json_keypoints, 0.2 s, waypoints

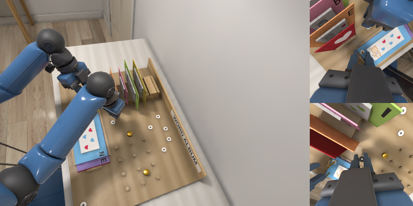R 507 82 66, 16 14 -98, 66 -75 0, 17. L 428 168 96, 30 -31 -90, -72 -69 0, 24. Base. Camera 444 -284 692, 30 49 -82, 93 -34 14
{"right": {"points": [487.5, 65.0, 183.1, 494.6, 95.4, 65.8, 518.8, 67.8, 65.8]}, "left": {"points": [392.6, 204.9, 205.0, 412.3, 152.9, 96.4, 444.0, 183.0, 96.5]}, "base": [0.0, 0.0, 0.000]}

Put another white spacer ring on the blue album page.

{"right": {"points": [445.8, 89.8, 193.9, 454.8, 115.1, 76.5, 469.5, 101.5, 76.5]}, "left": {"points": [376.7, 245.5, 215.9, 410.9, 194.2, 110.6, 436.9, 229.4, 111.0]}, "base": [0.2, -0.1, 0.000]}
